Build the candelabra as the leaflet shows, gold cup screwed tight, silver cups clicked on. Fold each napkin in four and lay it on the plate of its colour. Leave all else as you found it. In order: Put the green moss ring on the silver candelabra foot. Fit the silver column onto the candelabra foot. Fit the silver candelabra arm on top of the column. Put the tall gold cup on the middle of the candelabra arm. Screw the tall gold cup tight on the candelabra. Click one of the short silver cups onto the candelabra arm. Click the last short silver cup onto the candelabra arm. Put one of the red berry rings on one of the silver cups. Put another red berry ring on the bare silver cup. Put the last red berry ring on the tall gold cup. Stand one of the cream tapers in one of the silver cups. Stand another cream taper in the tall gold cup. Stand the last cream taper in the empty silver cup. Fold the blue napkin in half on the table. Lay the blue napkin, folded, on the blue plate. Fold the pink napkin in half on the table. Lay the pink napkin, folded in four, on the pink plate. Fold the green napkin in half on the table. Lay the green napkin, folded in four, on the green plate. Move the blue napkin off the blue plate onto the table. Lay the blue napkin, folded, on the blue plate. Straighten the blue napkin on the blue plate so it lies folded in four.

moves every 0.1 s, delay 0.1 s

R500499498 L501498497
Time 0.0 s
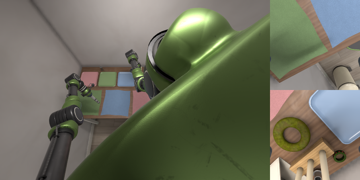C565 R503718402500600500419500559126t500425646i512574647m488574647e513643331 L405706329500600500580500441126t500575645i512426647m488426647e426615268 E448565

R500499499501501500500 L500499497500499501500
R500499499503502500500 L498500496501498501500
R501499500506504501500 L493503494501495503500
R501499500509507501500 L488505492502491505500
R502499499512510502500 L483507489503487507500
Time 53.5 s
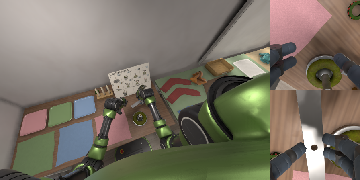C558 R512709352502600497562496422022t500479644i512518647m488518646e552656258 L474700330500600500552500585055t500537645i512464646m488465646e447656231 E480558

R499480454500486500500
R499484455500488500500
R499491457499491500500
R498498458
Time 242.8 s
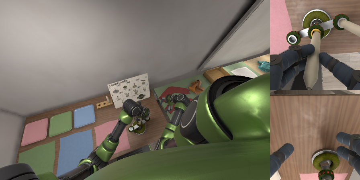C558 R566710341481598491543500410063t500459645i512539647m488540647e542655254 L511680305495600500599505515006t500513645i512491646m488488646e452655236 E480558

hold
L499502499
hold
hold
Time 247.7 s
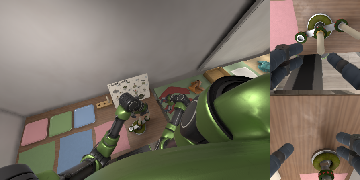C558 R565710341481598491543500410063t500459645i512539647m488540647e541655254 L505665308494600500598505520036t500527645i512474647m488474646e454655241 E480558

L449505526500481499500
L447507527500481499500
L446507528501481500500
L447507528501480500500
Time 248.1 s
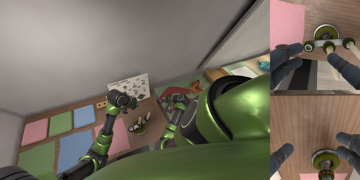C558 R566710341481598491543500410063t500459645i512539647m488540647e542655254 L489667317496600498591504541036t500527645i512474647m488474646e451655241 E480558

L447508529501480500500
L448510529500480500500
L449512531500480500500
L451514532500479500500
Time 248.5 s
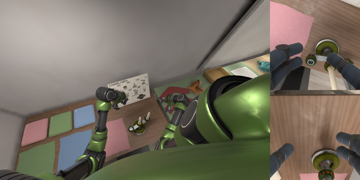C558 R566710341481598491543500410063t500459645i512539647m488540647e542655254 L472670326497600497580504560036t500527645i512474647m488474646e448655242 E480558

L453515533501478500500
L456517533501478500500
L459519533501478501500
L461522534501478501500
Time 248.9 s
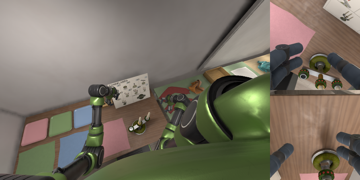C558 R566710341481598491543500410063t500459645i512539647m488540647e542655254 L458674336498600497565504576036t500527645i512474647m488474646e446654246 E480558

L463523536501478501500
L465524536501478501500
L467524536501478501500
L468525535501478501500
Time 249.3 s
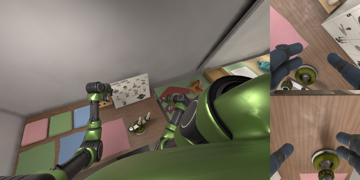C558 R566710341481598491543500410063t500459645i512539647m488540647e542655254 L444683349499600496541504591036t500527645i512474647m488474646e444653252 E480558

L469525534501478500500
L471524533501478500500
L474526529501480500500
L478530526501483501500
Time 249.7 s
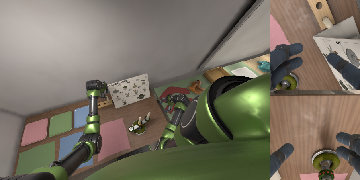C558 R566710341481598491543500410063t500459645i512539647m488540647e542655254 L434691360500600496518504598036t500527645i512474647m488474646e442650259 E480558

L484538520501488501500
L490547513
L496552507
L499553503
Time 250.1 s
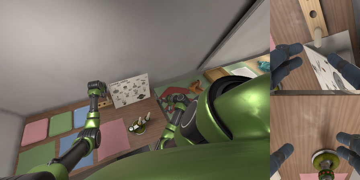C558 R566710340481598491543500410063t500459645i512539647m488540647e542655254 L429702366500600496505504600036t500527645i512474647m488474646e440648265 E480558

L501548501
L501541500
L501532500
L501522499
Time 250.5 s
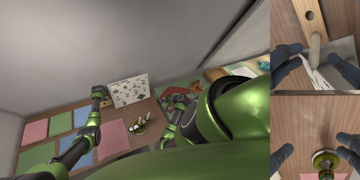C558 R566710340481598491543500410063t500459645i512539647m488540647e542655254 L428720367500600496504504600036t500527645i512474647m488474646e440646267 E480558

L501513499
L500506499
hold
hold
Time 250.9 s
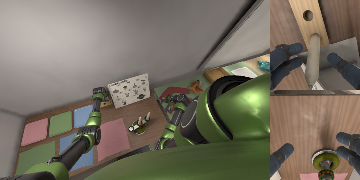C558 R566710340481598491543500410063t500459645i512539647m488540647e542655254 L429724367500600496505504600036t500527645i512474647m488474646e440646269 E480558

hold
Lt500496500i500505500m500504500
Lt500495500m500505500
Li500505500
Lt500495500i500505500m500505500
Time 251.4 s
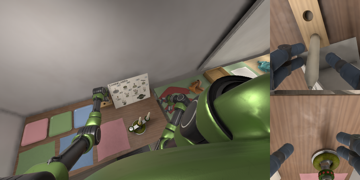C558 R566710340481598491543500410063t500459645i512539647m488540647e542655254 L429725367500600496505504600029t500523645i512478647m488478646e440646269 E480558

Lt500495500i500505500m500505500
Li500505500m500505500
Lt500495500i500505500m500505500
Lt500495500i500505500m500505500
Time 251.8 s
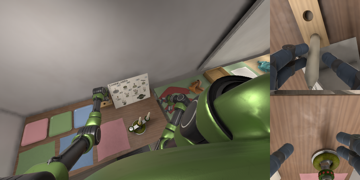C558 R566710340481598491543500410063t500459645i512539647m488540647e542655254 L429725367500600496505504600019t500518645i512483647m488483646e440646269 E480558

Li500505500m500505500
Lt500495500i500506500m500505500
Lt500500501i500506500m500505500
Lt500498499i500502499m500501499
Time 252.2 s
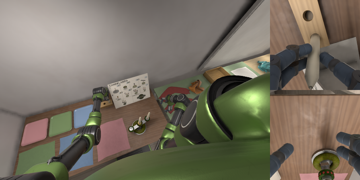C558 R566710340481598491543500410063t500459645i512539647m488540647e542655254 L429724367500600496505504600010t500514646i512488647m488487647e440646269 E480558

Lt500493497i500505497m500504498
Lt500487494i500507496m500507497
Lt500487494i500509496m500509496
Li500510496m500510496
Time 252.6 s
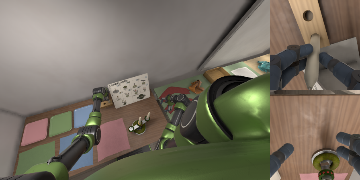C558 R566710340481598491543500410063t500459645i512539647m488540647e542655254 L429725367500600496505504600008t500513645i512489646m488488646e440646269 E480558

hold
hold
hold
L500496499
L500492499
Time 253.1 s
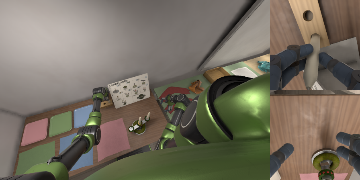C558 R566710340481598491543500410063t500459645i512539647m488540647e542655254 L429725367500600496505504600007t500512644i512489646m488488646e440646269 E480558

L500484499
L500476499
L500466499
L500458498
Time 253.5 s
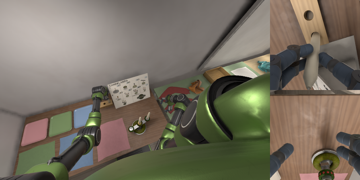C558 R566710340481598491543500410063t500459645i512539647m488540647e542655254 L429719367500600497505503600007t500512644i512489646m488488646e440646268 E480558

L501453492500502500500
L501451485500504500500
L502453476500509500500
L503456468499514500500
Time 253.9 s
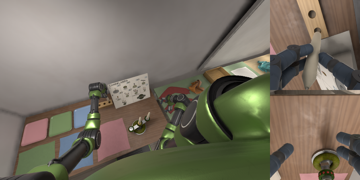C558 R566710340481598491543500410063t500459645i512539647m488540647e542655254 L429704365499600497507503600007t500512644i512489646m488488646e440648264 E480558

L505459462499517500500
L507460459499518500500
L511463456499518500500
L514467455499518499500
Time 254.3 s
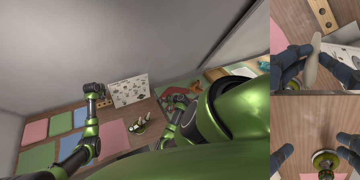C558 R566710341481598491543500410063t500459645i512539647m488540647e542655254 L431691353498600497525503597007t500512644i512489646m488488646e441651255 E480558

L517473457499519499500
L518479461499520500500
L519485466500521500500
L520489470500522500500
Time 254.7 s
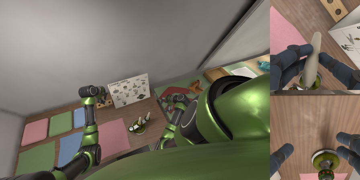C558 R566710341481598491543500410063t500459645i512539647m488540647e542655254 L436682340498600497545503589007t500512644i512489646m488488646e443654246 E480558

L520492472499522499500
L521493473499522499500
L524495470499522499500
L526495468500522500500
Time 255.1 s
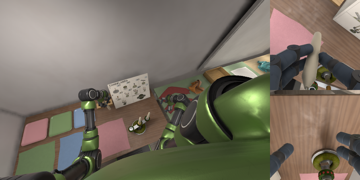C558 R566710341481598491543500410063t500459645i512539647m488540647e542655254 L443680331497600498565504576007t500512644i512489646m488488646e444655240 E480558

L528496467500522500500
L528495467500522500500
L528496467499523500500
L527496467499523500500
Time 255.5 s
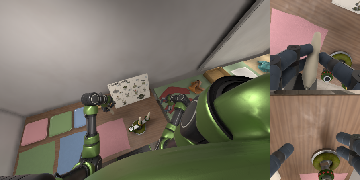C558 R566710341481598491543500410063t500459645i512539647m488540647e542655254 L453678321497600499582504557007t500512644i512489646m488488646e445656234 E480558

L525497470499522499500
L523497473500522499500
L522497476500522499500
L523498477500522500500t500490496m500510496
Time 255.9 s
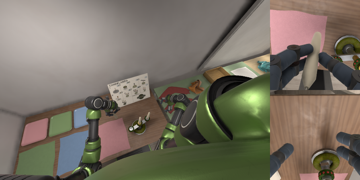C558 R566710341481598491543500410063t500459645i512539647m488540647e542655254 L461677312496600499594504534007t500512644i512489646m488488646e446656228 E480558

L529500473499518500500
L537501469499515500500
L544504468499512499500
L547506469500512499500
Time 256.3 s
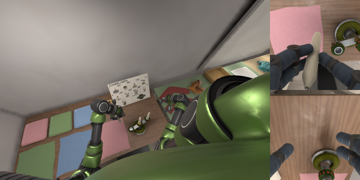C558 R566710341481598491543500410063t500459645i512539647m488540647e542655254 L471678304496600499599504514007t500512644i512489646m488488646e446656224 E480558

L546508473500512499500
L542509476500512499500
L535511482500509499500
L527513487
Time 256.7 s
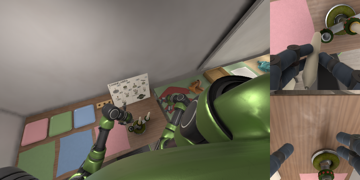C558 R566710341481598491543500410063t500459645i512539647m488540647e542655255 L486680296496600500600504501007t500512644i512489646m488488646e444656221 E480558

L518512491
L511510494
L506506496
hold
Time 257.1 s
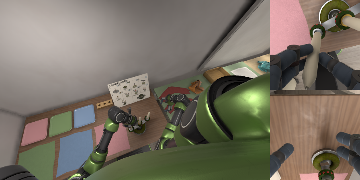C558 R566710341481598491543500410063t500459645i512539647m488540647e542655255 L492684294496600500600504498007t500512644i512489646m488488646e442656220 E480558

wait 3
L500500499
L500501499500500501500
L500502499
L501503499500500502500
